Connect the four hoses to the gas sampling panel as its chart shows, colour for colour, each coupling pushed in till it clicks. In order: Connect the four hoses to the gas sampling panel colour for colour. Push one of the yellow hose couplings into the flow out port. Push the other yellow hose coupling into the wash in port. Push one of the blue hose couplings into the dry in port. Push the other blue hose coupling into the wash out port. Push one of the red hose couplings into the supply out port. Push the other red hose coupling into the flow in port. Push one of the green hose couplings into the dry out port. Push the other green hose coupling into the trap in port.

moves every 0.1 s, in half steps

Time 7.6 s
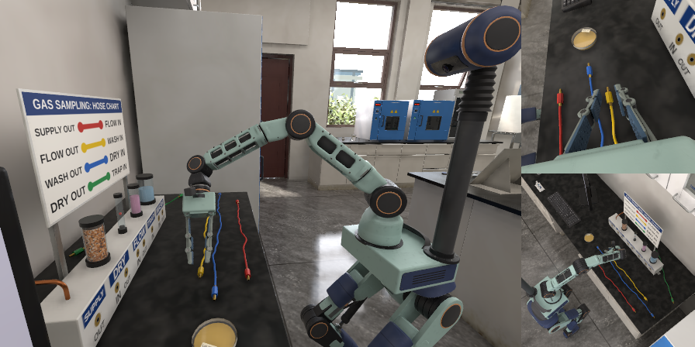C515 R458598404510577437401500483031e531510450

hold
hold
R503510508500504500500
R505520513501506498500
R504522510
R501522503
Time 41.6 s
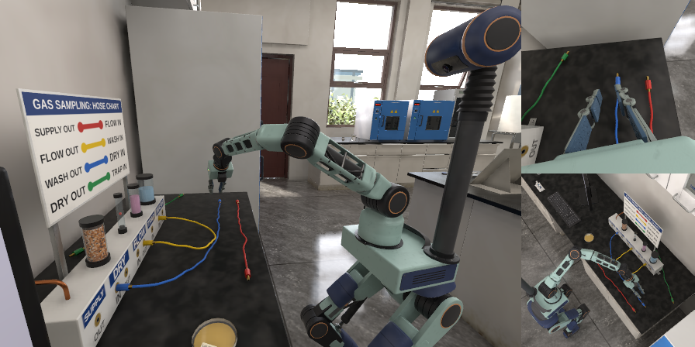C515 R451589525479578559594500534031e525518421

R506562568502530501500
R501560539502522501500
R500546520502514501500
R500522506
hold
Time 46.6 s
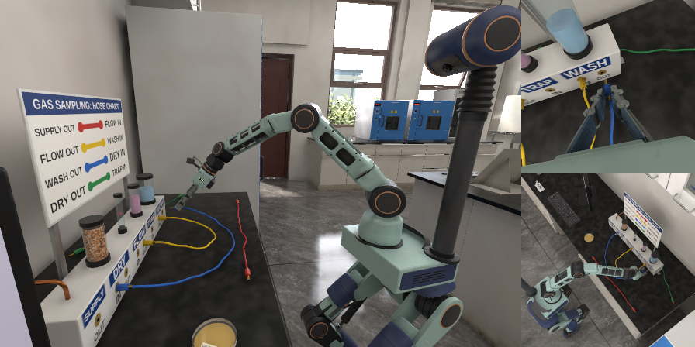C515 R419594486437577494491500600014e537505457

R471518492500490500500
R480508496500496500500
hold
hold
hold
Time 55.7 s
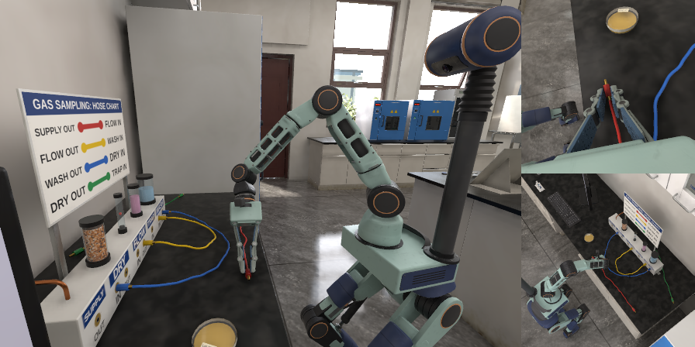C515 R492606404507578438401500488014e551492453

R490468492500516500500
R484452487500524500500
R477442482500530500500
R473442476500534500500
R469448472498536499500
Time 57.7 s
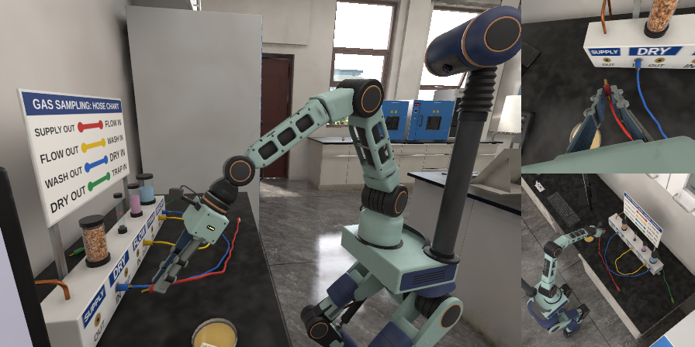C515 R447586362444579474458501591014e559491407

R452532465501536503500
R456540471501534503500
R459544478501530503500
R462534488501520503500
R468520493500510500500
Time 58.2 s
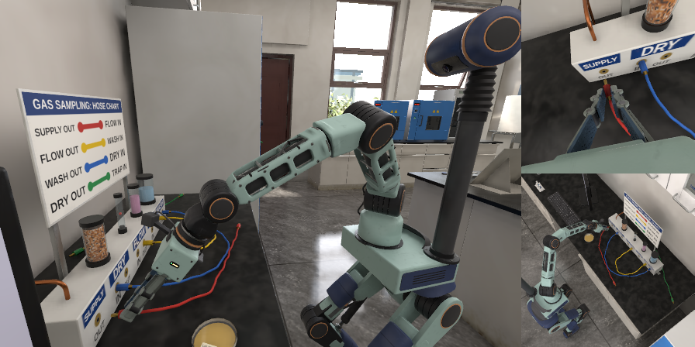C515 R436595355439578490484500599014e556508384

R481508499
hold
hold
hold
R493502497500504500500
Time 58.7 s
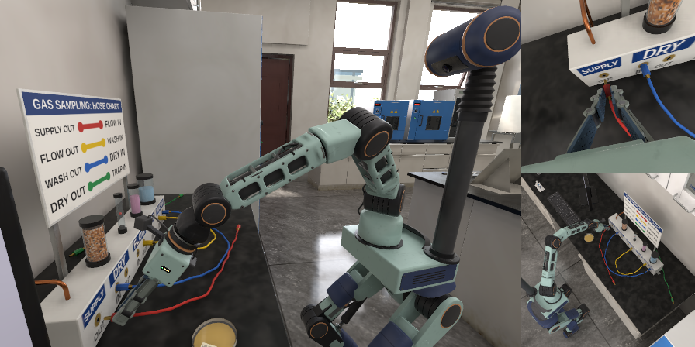C515 R433596354438578492487500599014e554510384

R487502495500506500500
R486500496
R487498499
R487500499499500502500
R488502497
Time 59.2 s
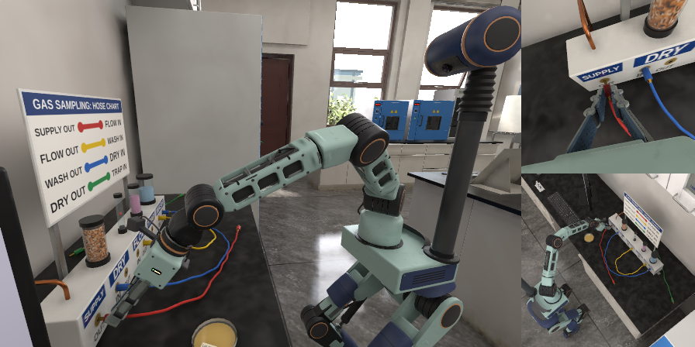C515 R429597353438578493490500599014e552513382

hold
hold
R496498500
hold
hold
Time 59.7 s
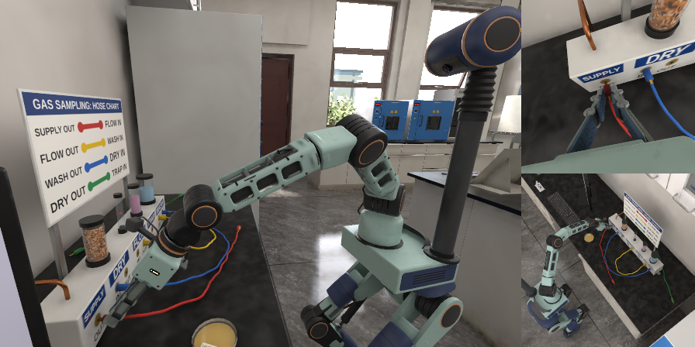C515 R429596353438578493490500599014e551514382

R489498500501500503500
R483498499
R478496500498500504500
R480496500498500506500
R478494501
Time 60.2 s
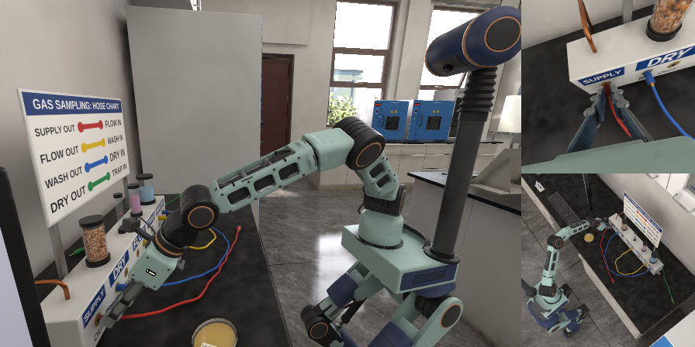C515 R427597353438578493490500599014e550515382

R476494501500500506500
R476494501
R480494502499502508500
hold
R480494502500500506500
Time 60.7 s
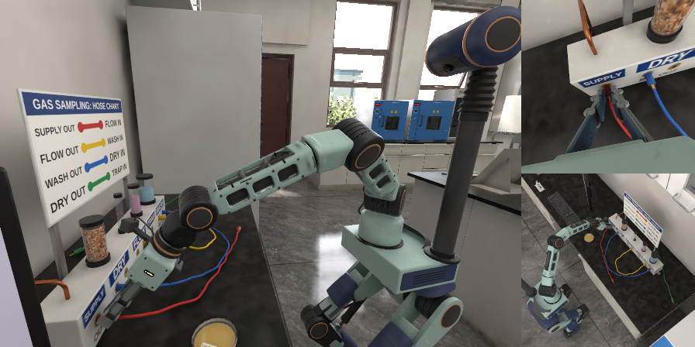C515 R426596353437578493490500599014e549516382

R487496501500500504500
R493498501499500502500
R500498500500500500500
R504500502501500498500
R504500502
hold
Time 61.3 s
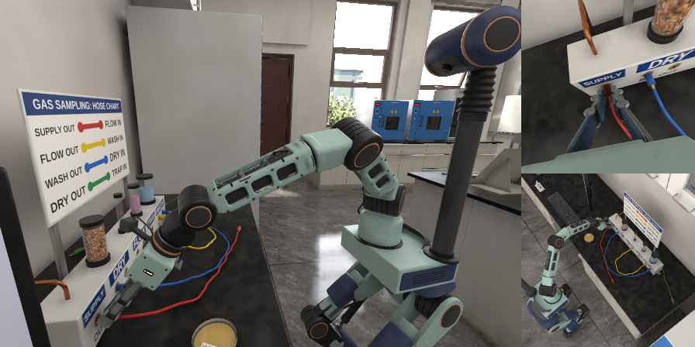C515 R426596353438578493490500599014e549515382

hold
R504500500501500498517
hold
hold
hold
hold
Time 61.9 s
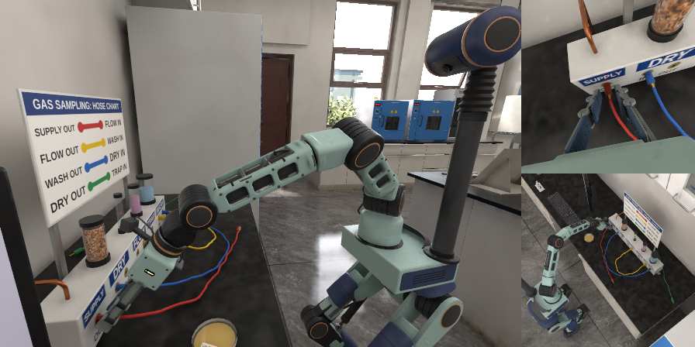C515 R427596353438578493490500599031e550515382

hold
R504490502
R510470502
R520444509500504500500
R532428522500508500500
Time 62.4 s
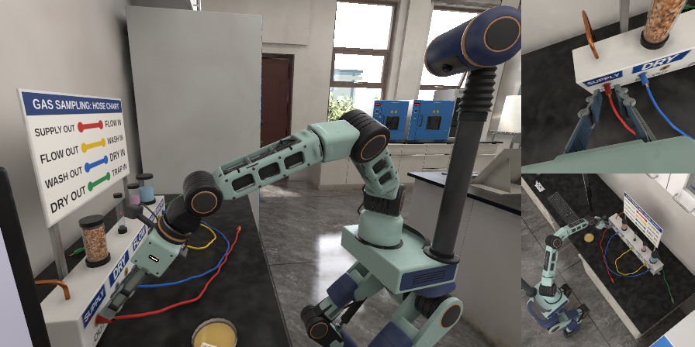C515 R430588354438578494491500600031e553511383

R539438542500516500500
R541468567500528500500
R540494580503536499500
R537504583503536499500
R536504585500536500500e536500476
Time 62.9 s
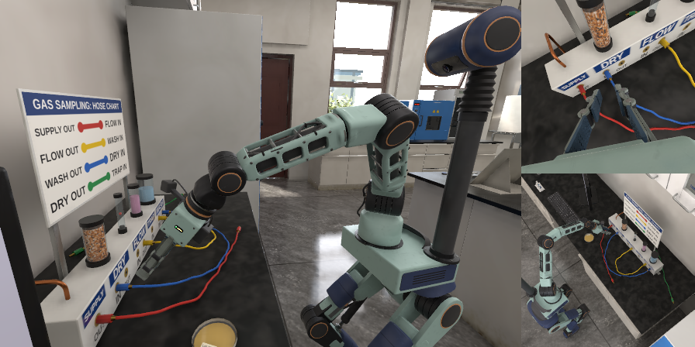C515 R441582374439578511519500598031e565503382

R537504587500538500500e532504475
R538506585503538499500
R538506585503538499500
R537506583500536500500
R538506585500536500500
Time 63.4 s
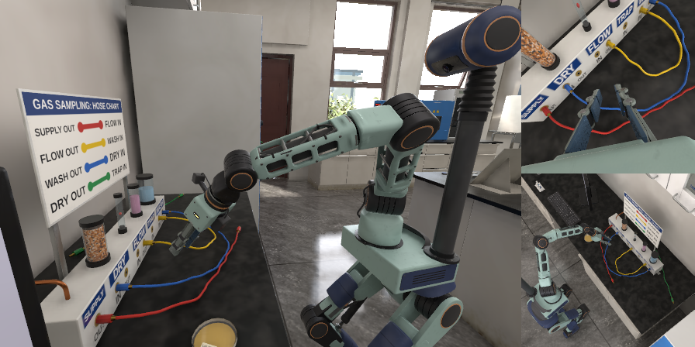C515 R451583397446579531551501586031e573503378

R537504587503538499500
R539504584503538499500
R539506584500536500500
R538504585500536500500
R538504585501538498500
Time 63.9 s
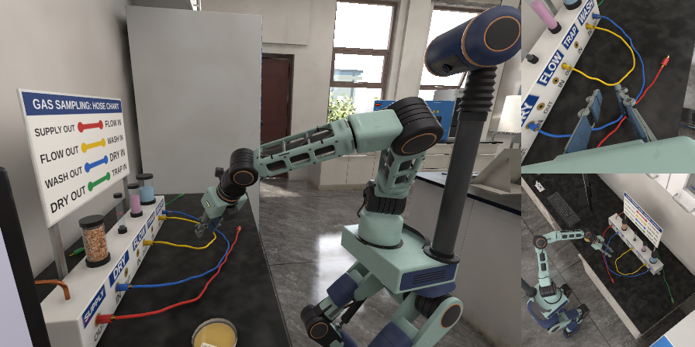C515 R462585420460579547577501564031e574505375

R539506584501536498500
R538506585502536501500
R539504584502536501500
R539504584500536500500
R539506584501536498500
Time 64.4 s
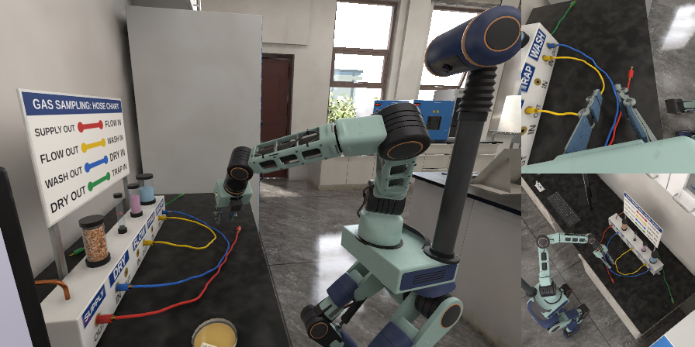C515 R473586443478579558594501534031e569508375

R536512578501536498500
R531522570500536500500
R526536563500536500500
R518552549500536500500
R511556535500532500500
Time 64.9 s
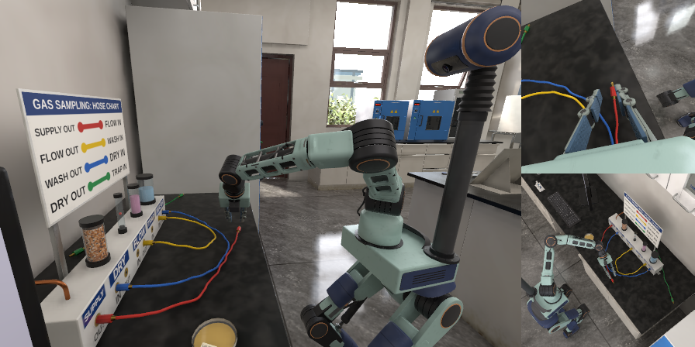C515 R480596460499579562600501500031e556516376

R506548522500522500500
R502532510500512500500
R501514503500506500500
hold
hold
hold
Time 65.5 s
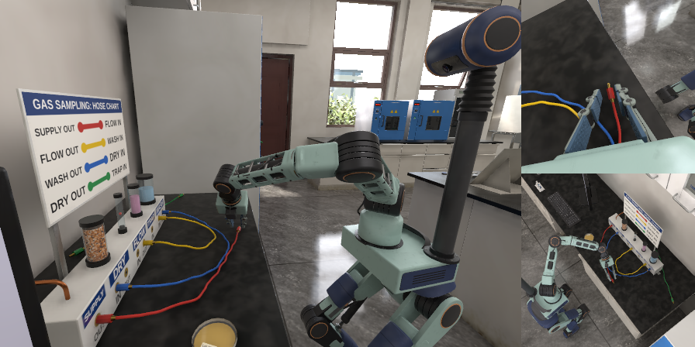C515 R480601462505579562600500492031e550522377

R502508496500498500500
R505516493
R505518493500498500500
R501516498
R500516500e496514494
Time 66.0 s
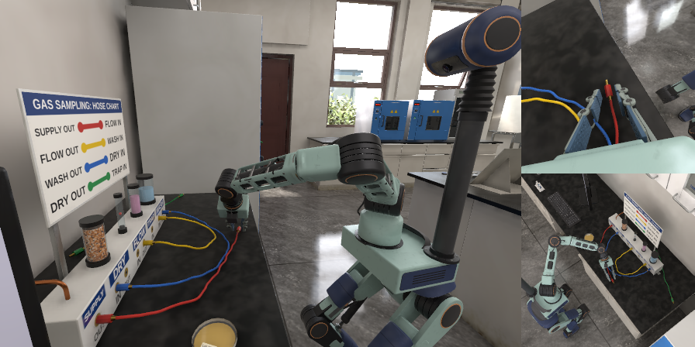C515 R481604461504579562600501493031e550523375

R500512500
R500506500
hold
hold
R500502500500500500493
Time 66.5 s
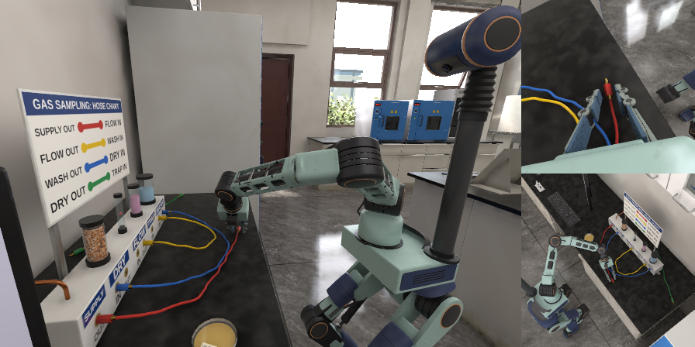C515 R481606461504579562600500493031e550525375

hold
R500500500
hold
R499500502500500500475
hold
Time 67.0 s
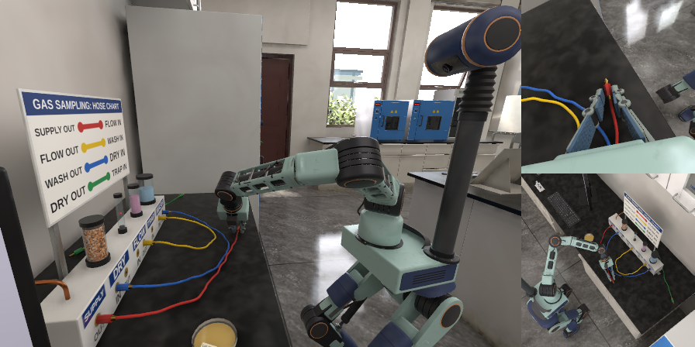C515 R481606461504579562600500493014e550525375

R500500500
hold
hold
hold
R498492499500496500500
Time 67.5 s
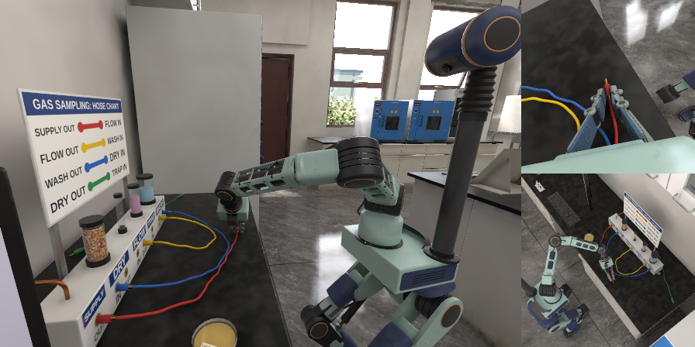C515 R481606461504579562600500493013e550525375

R493476495500488500500
R490454492500478500500
R486438487502468501500
R483432484502466501500
R480430481501464498500
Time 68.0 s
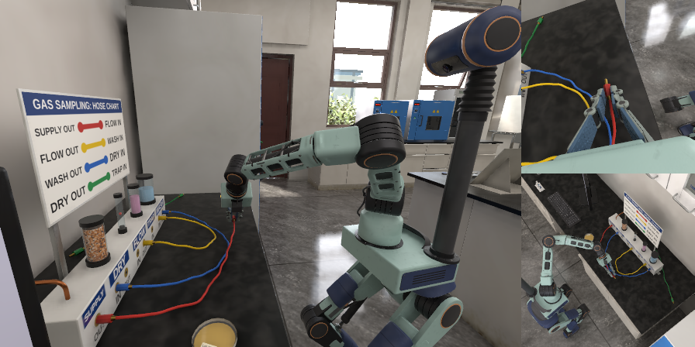C515 R478593458490578561599501516013e559514376

R478436480501464498500
R473444476500462500500
R470452472500464500500
R468462469500464500500
R462470462502464501500
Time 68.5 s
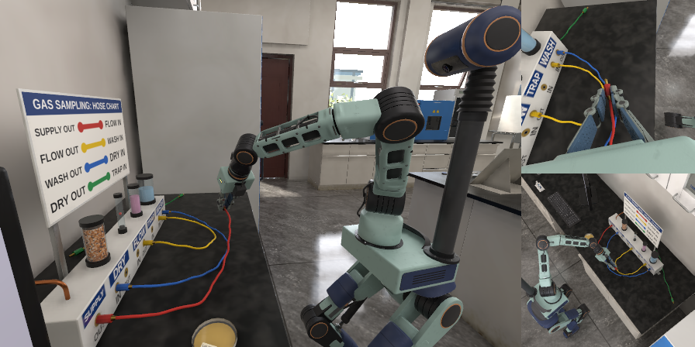C515 R469578450468579553586500552013e570500383

R458478456502462501500
R455486453500462500500
R452494449498462499500
R447498445500462500500
R445502444500462500500
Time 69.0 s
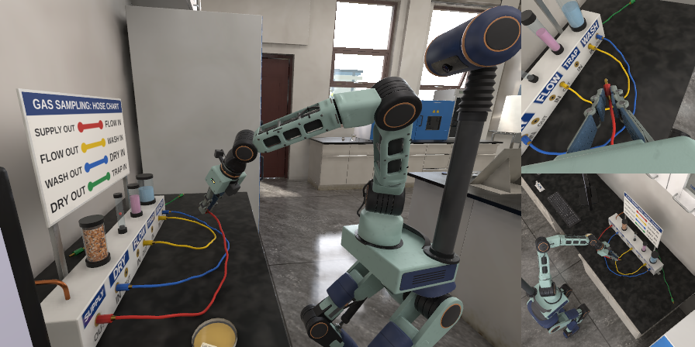C515 R456576437452578539562499578013e571494390

R446504443497462501500
R447504445497464501500
R447506445499462502500
R450514449500462500500
R452520454498462499500
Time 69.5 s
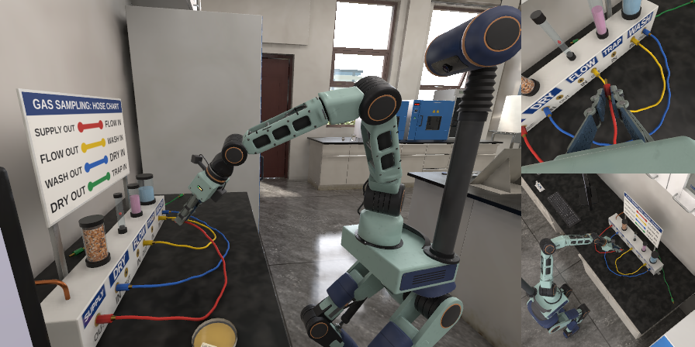C515 R441578422441578520531499595013e565492399

R456528460498462499500
R460538466497462501500
R464550472497462501500
R466556477498464499500
R470560483498466499500
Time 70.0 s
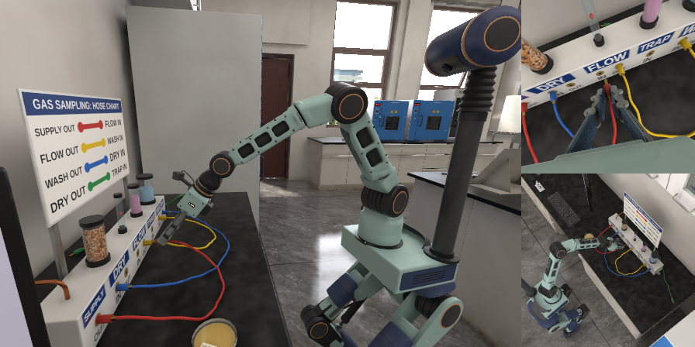C515 R431590413438579499497499600013e552493413

R472550488498474499500
R468532493497484501500
R476518494
R490508498500498500500
hold
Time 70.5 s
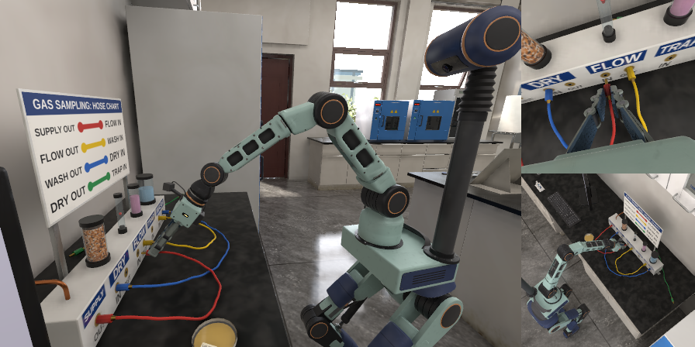C515 R425596412438578492487500599013e544497421

hold
R493500501500498500500
R486502503500496500500
R486502503
R489500500
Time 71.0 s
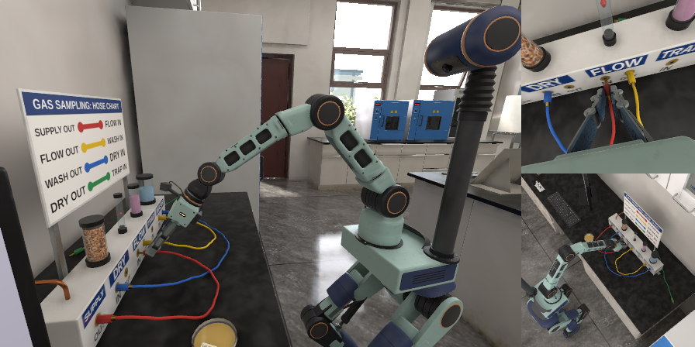C515 R423596412439578491485500599013e542499423

R490498498
R490500498499500502500
R492500499
hold
hold
R489498500
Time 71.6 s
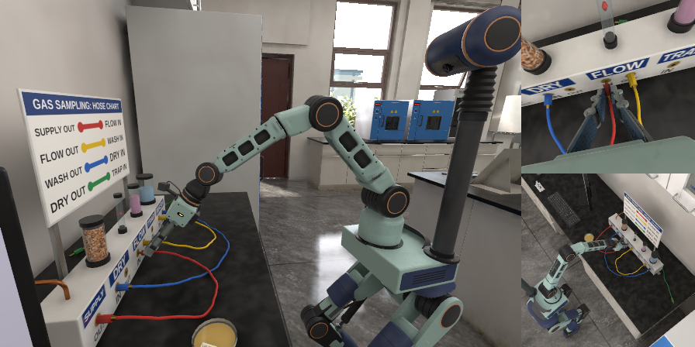C515 R421596412438578491485500599013e541500422

R483496499
R479496498500500504500
R481496499
R479494498500502506500
R477494499
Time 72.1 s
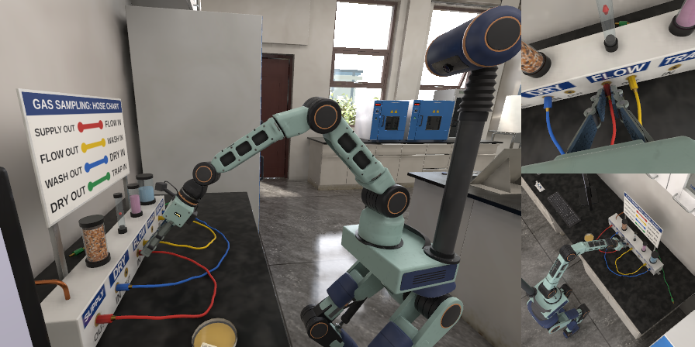C515 R420596412439579491485500599013e539501422

R477494499499500508500
R483492499
R481492499
hold
R487494499500500504500
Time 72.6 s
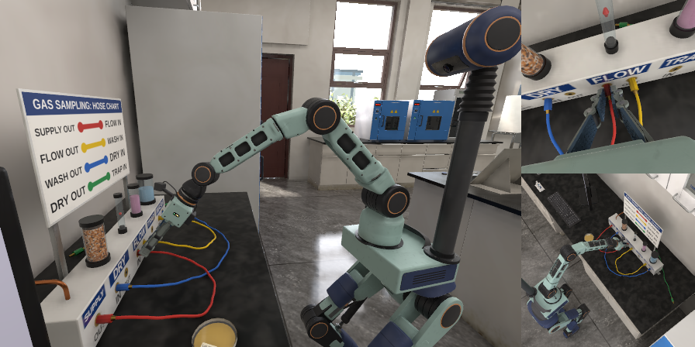C515 R419596411438578491485500599013e539501422

R494498500501500503500
R500500500500500500500
R504500500
R506500500
R506500500501500498500
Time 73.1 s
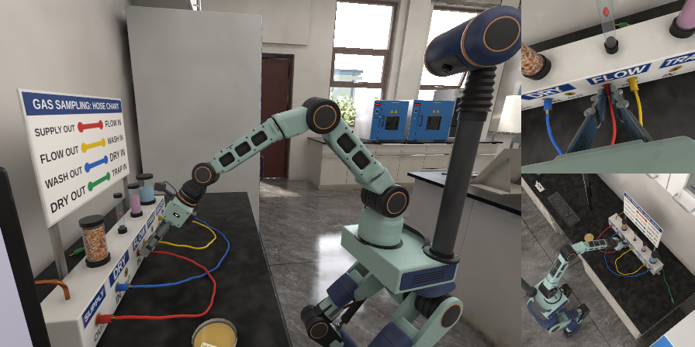C515 R419596411438578491485500599013e539501422

hold
hold
R500498500500500500500
hold
hold
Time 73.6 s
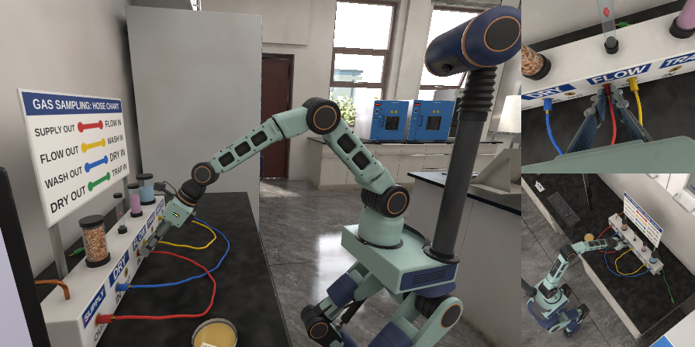C515 R419596411439578491485499599013e539501421

hold
R502498501500500500518
hold
hold
hold
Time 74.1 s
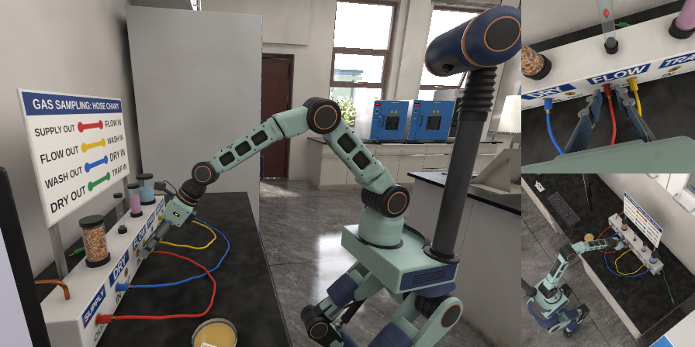C515 R419596411438578491485499599031e540501422

hold
R506486500
R516464503
R531440504
R543426505
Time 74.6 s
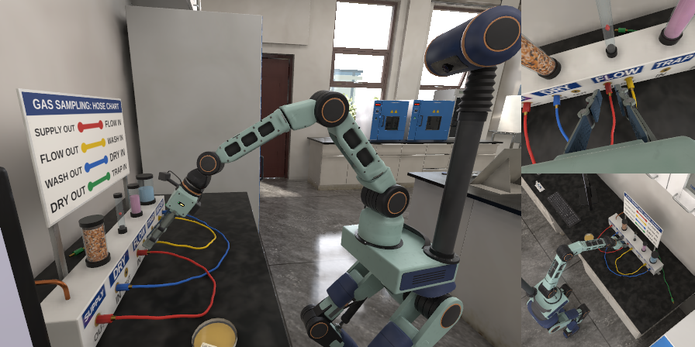C515 R424587412438578491485500599032e544496422

R564434508
R584456512
R595472512499500497500
R594478514
R578484511
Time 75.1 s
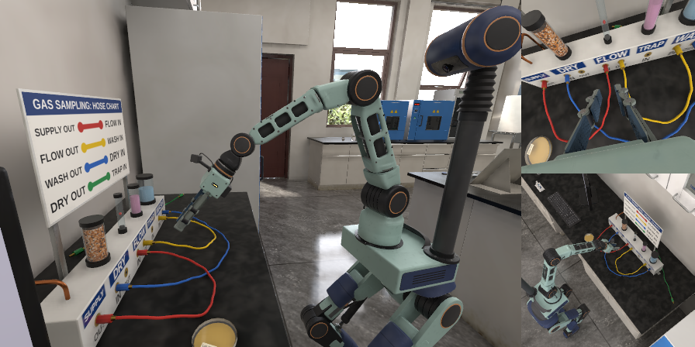C515 R447576415438578490485500599032e566483426

R557490509
R531498504
R510500502
hold
hold
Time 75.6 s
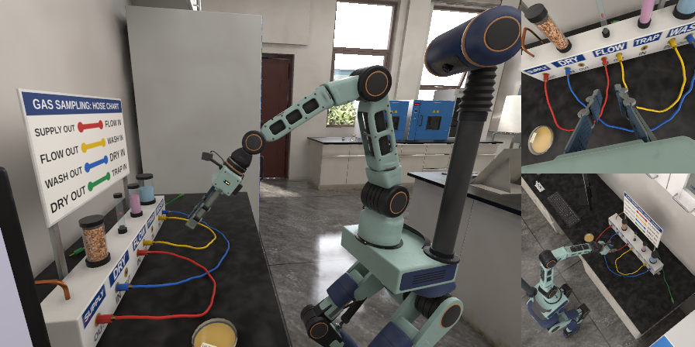C515 R453575416439579491485500599032e573480428

hold
B500499500
B501496500
B501492500
B501488500
R500500500 B501485500
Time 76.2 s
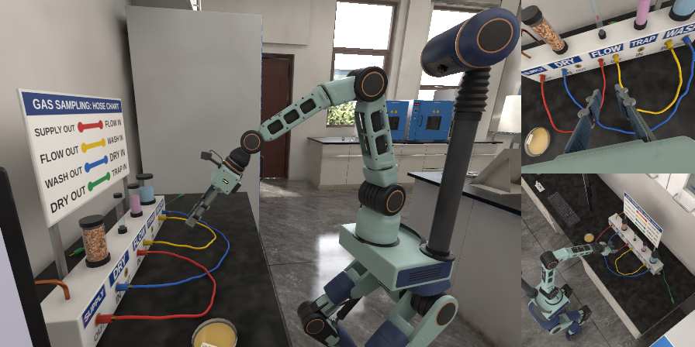C515 R451575420439579491485500599032e572480431

B501483500
B501480500
B502477500
B502473500
B502471500
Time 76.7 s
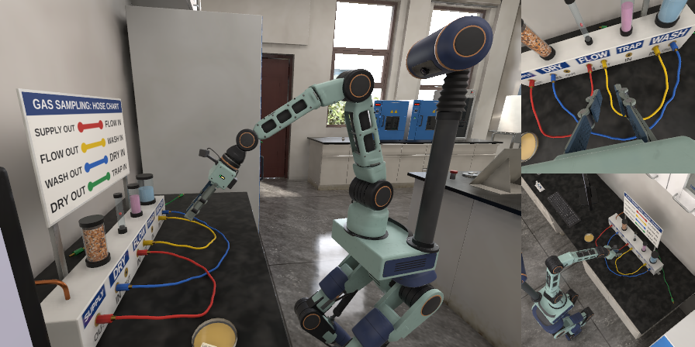C515 R447575432439579491485500599032e568480442

B502469500
B502468500
B502466499
B503464499
B503463500
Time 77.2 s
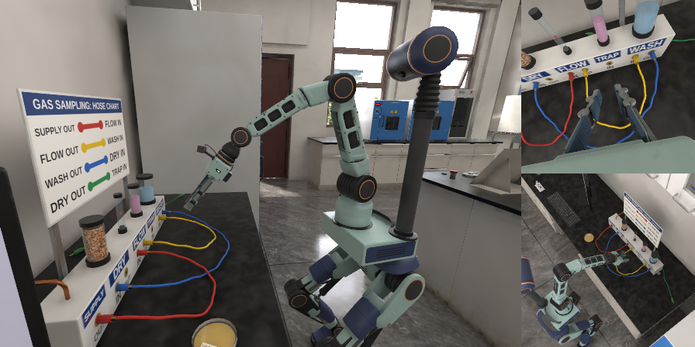C515 R441575450439579491485500599032e562480459

B503462500
B502461500
B502462500
B503462500
B503461500
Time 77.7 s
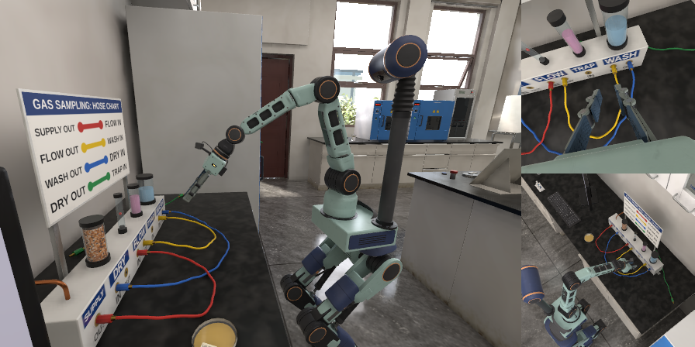C515 R435575470439579491485500599032e555480479

B503462500
B503464500
B503465500
B502466500
B502468499
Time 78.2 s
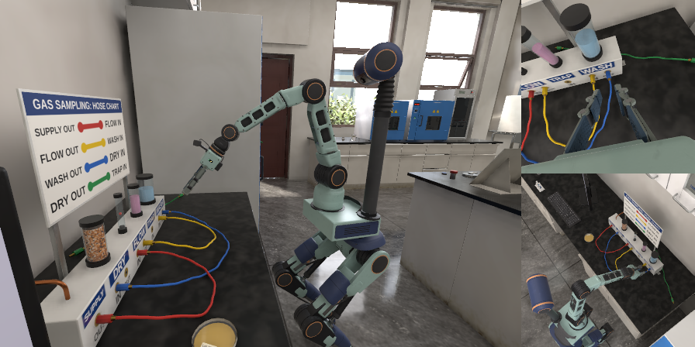C515 R428575488439579491485500599032e549480498

B502470499
B502473500
B502476500
B501478500
B501481500
